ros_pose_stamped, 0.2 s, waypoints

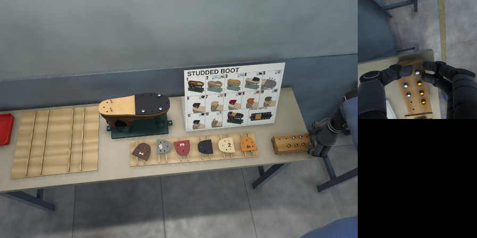R 558 -973 824, 0 0 -100, -97 26 0, 19, tips 0 -21 158, 15 20 160, -15 20 160. Base. Camera 197 -319 1898, 45 -7 -89, -12 -99 2
pose: {position: {x: 0.5581, y: -0.9734, z: 0.8243}, orientation: {x: -0.610, y: 0.793, z: -0.001, w: 0.001}}
gripper: {position: 0.0186}
thumb: {thumb_x: 0.0000, thumb_y: -0.0212, thumb_z: 0.1585}
index: {index_x: 0.0152, index_y: 0.0198, index_z: 0.1598}
middle: {middle_x: -0.0152, middle_y: 0.0200, middle_z: 0.1599}
base: {forward: 0.0000, left: 0.0000, turn_left: 0.000}

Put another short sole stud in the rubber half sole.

pose: {position: {x: 0.5581, y: -0.9731, z: 0.8237}, orientation: {x: -0.611, y: 0.792, z: 0.000, w: 0.000}}
gripper: {position: 0.0189}
thumb: {thumb_x: 0.0000, thumb_y: -0.0211, thumb_z: 0.1587}
index: {index_x: 0.0152, index_y: 0.0205, index_z: 0.1599}
middle: {middle_x: -0.0152, middle_y: 0.0205, middle_z: 0.1608}
